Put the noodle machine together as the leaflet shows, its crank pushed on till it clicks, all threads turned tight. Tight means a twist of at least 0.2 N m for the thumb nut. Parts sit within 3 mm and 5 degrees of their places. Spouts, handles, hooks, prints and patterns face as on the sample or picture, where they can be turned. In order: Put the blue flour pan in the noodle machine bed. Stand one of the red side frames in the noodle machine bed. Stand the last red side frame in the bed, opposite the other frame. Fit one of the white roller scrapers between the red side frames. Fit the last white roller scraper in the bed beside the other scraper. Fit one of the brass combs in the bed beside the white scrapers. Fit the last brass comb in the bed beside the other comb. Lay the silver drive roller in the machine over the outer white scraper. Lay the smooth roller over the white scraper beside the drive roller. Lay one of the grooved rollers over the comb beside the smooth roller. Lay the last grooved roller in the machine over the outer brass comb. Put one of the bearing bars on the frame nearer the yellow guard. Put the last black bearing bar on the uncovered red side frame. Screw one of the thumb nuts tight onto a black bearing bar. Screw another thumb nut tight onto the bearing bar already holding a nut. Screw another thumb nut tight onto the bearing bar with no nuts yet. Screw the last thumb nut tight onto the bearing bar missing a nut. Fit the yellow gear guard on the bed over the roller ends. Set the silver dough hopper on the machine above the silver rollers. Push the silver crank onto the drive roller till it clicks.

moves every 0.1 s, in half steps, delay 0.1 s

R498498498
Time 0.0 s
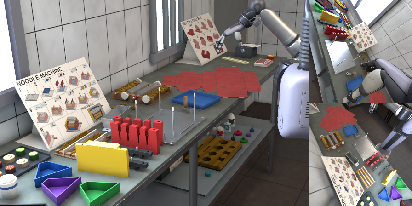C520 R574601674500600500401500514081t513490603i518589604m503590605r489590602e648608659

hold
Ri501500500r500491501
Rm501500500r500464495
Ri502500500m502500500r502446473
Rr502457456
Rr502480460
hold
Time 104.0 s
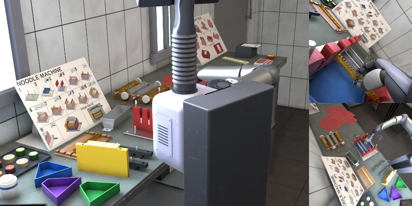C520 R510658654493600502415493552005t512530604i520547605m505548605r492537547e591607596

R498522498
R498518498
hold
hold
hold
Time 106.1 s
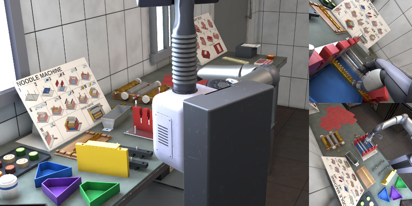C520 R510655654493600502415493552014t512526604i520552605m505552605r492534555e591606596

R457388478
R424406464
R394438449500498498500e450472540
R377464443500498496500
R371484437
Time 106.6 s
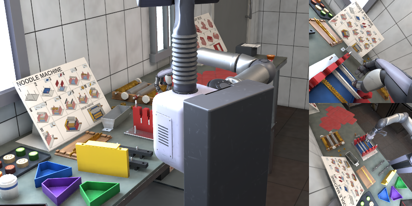C520 R501635650494600502414493551014t512526604i520552605m505552605r492534555e587602600

R368494436498498498500
R366498436498498498500
R366500434
R366498436500498498500e393474536
R366498436500498498500
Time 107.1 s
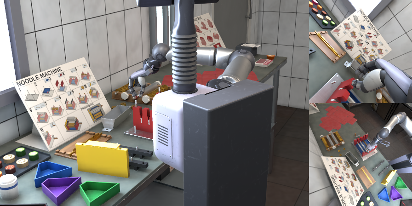C520 R475633638496600501413496550014t512526604i520552605m505552605r492534555e570595608

R368500436500498498500
R368500434
R368504434500498498500
R370514435e373490498
R379536441500498498500e379506493
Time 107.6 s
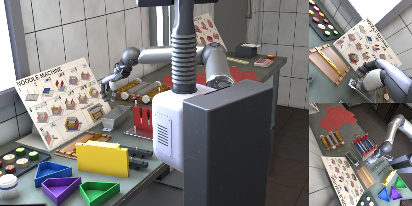C520 R449633626498600500413498549014t512526604i520552605m505552605r492534555e546589613

R394564447500498498500
R419592460
R447610472500498498500
R472602483e462546498
R489582491500498500500
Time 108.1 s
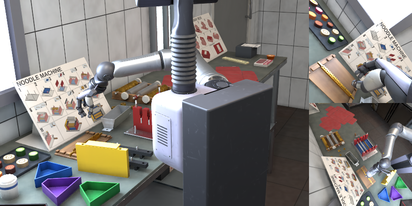C520 R429646616500600500412500548014t512526604i520552605m505552605r492534555e525593611

R497550494
hold
hold
hold
R500500498
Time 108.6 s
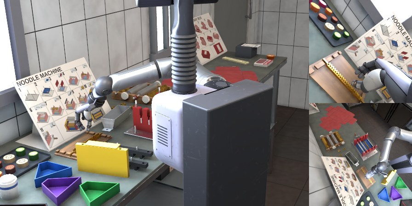C520 R428657615500600500412500547014t512526604i520552605m505552605r492534555e522598611

hold
R500508498
R500522498
R502540498
R502552498
R502556496
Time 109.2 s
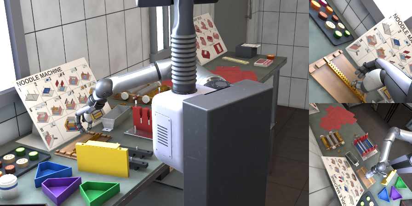C520 R428660615500600500412500547014t512526604i520552605m505552605r492534555e522599611

R500552496
R500544496
R500538498
R502528498e496522500
R500516498
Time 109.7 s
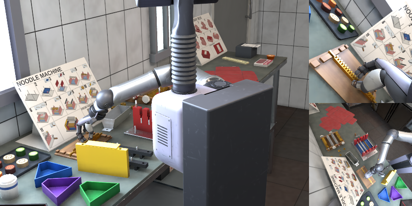C520 R428671615500600500412500547014t512526604i520552605m505552605r492534555e520604611

hold
hold
Rt501501500
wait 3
Rt500505500i500495500m500495500
hold
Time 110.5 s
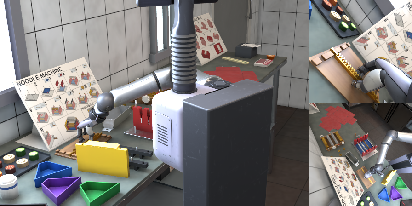C520 R428672615500600500412500547014t512526605i520552605m505552605r492534555e520605611

Rt500505500i500494500m500495500
Rt500501500i499494500m500499500
Rt501506498i499497499m500498499
Rt501512496i498496498m500495498r500500498
Rt502517494i498494497m500493497
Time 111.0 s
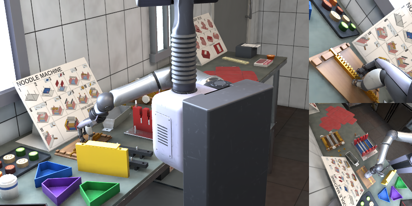C520 R428672615500600500412500547007t512529605i520547606m505548606r492534555e520605611

Rr500500498
Ri499493497r500500498
Rm499493497r500500498
Rr500500498
hold
Rr500500498
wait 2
Rr500501498
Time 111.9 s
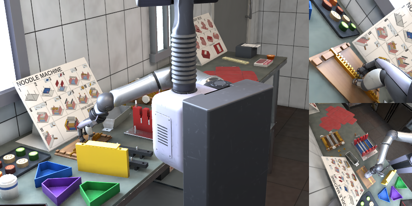C520 R428672615500600500412500547005t513530605i520547605m505548605r492534549e520605611

hold
R500500500
hold
Rt501515495r500501499
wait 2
R500484498
R500464498
R500434498502504500500
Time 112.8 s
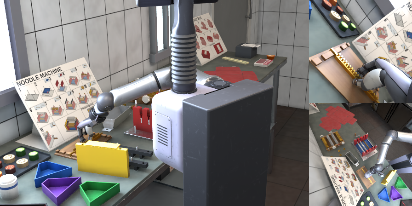C520 R428672615500600500412500547005t512530605i520548605m505548606r492536547e520605611

R500410496500506500500
R500388496500512500500e508448497
R502374496500516500500e508444495
R505368489500522500500e505440491
R512370479500524500500e507436489
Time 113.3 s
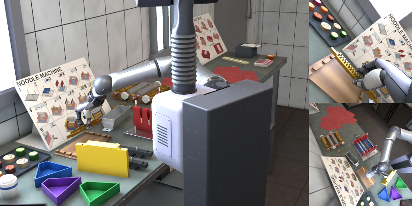C520 R428650615500600500416500554005t512530605i520548605m505548606r492536547e522594610

R525384455500528500500e513438489
R539402431500532500500
R551430414500532498500
R556456405500530500500
R551478416500524500500e509468491
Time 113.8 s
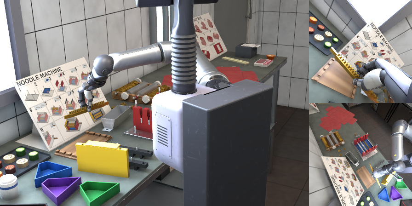C520 R434633605500600500428500569005t512530605i520548605m505548606r492536547e525584609

R541490433500518500500e503480494
R524496459500512498500
hold
hold
hold
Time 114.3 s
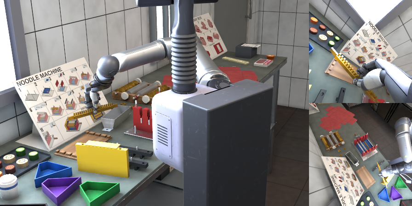C520 R441631595500600500435500576005t512530605i520548605m505548606r492536547e526580607

Rm500492496
hold
B500498501
B500494504
B499487508
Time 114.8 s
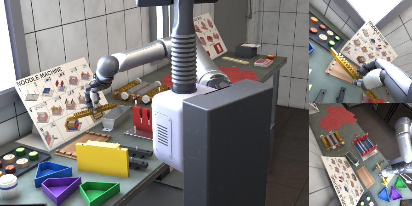C520 R441631594500600500435500576005t512530605i520548605m506548606r492536547e526580608

B499479512
B499472516
B499465520
B498459524
B498454528
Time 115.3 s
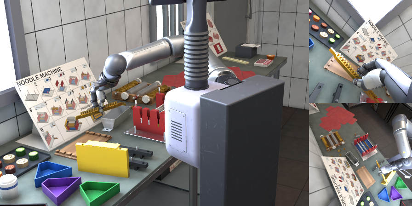C520 R447631598500600500431500572005t512530605i520548605m506548606r492536547e530580614

B499449531
B499443534
B499438537
B499435539
B499432541
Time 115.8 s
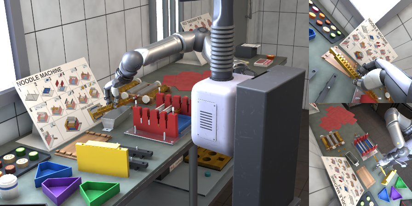C520 R459631607500600500423500563005t512530605i520548605m506548606r492536547e539580632

B498429542
Rt502515494i499494498m498491495 B498427543
B499426544
R502498500 B499425545
Rt502515495m500493496 B499425545
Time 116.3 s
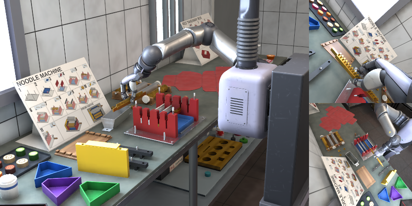C520 R473631620500600500414500550005t513530604i520548606m504547605r492536547e548580657

B499426544
B499428543
B499430542
B499433540
B499436538
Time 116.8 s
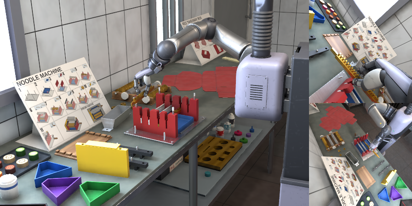C520 R484631636500600500407500536005t513530605i520548606m505548605r492536547e552580685

B499441535
B499445533
B498451530
B498456526
B499463522
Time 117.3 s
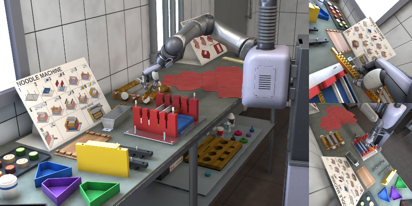C520 R492631650500600500403500523005t513530605i520548606m505548605r492536547e553580710

B499469519
B499475515
B499482510
B500490506
hold
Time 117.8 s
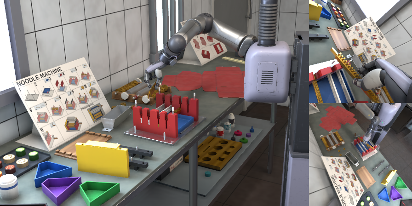C520 R494631655500600500402500519005t513530605i520548606m505548605r492536547e552580718

hold
hold
hold
hold
hold
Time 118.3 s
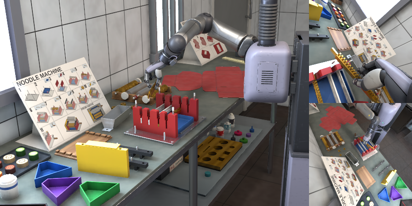C520 R494631655500600500402500519005t513530605i520548606m505548605r492536547e552580718

Rt500515495
hold
hold
R521498494500508502500
R543498489502516502500
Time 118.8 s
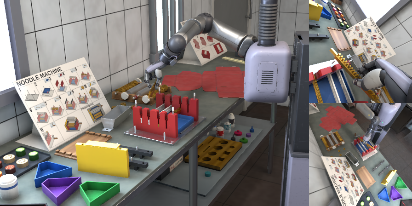C520 R494631655500600500402500519005t512530605i520548606m505548605r492536547e552580718

R575500482504528502500
R598502477504536502500e497474474
R606510475506542503500e490474463
R602516477506542503500e483482456
R578526482504536504500
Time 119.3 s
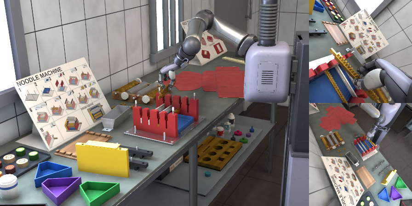C520 R511633651499600503409498542005t512530605i520548606m505548605r492536547e551575713

R553530486504528502500
R527524493
hold
hold
hold
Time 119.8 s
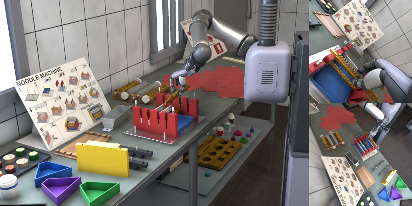C520 R518637650498600505415496552005t512530605i520548606m505548605r492536547e549575708

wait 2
R502514498496500500500
R502530498492500501500
R502544500492500501500
R502550500494500503500
R502552500
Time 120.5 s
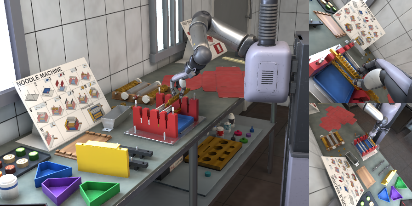C520 R518641650498600502415498552005t512530605i520548606m505548605r492536547e548576709

R502552498e483530496
R502550498
R502544498
R502530498
hold
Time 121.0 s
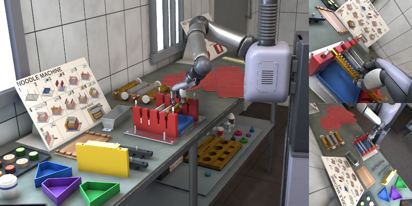C520 R518651650497600500415498552005t512530605i520548606m505548605r492536547e545582708

hold
Rt502515494m500493497
hold
hold
R500504500
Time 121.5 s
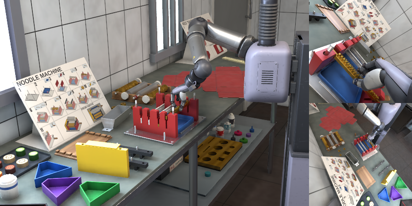C520 R518653650497600500415498552005t512531604i520548606m506548605r492536547e544583708

R500510502
R500514502
R500514500
R500512498
R500512498
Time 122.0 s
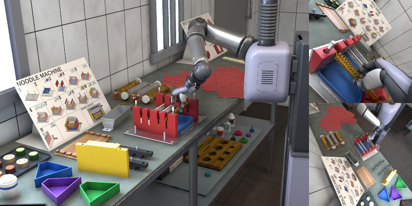C520 R518655650497600500415498552005t512531604i520548606m506548605r492536547e544583707

hold
hold
hold
hold
R500506500
R500514500
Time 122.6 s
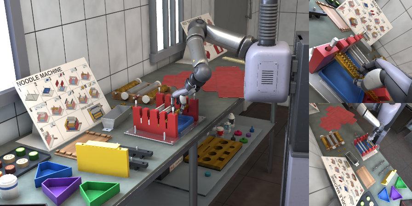C520 R518657650497600500415498552005t512531604i520548606m506548605r492536547e544584707

R500522500
R500524498
R500524498
R500522498
R500514500
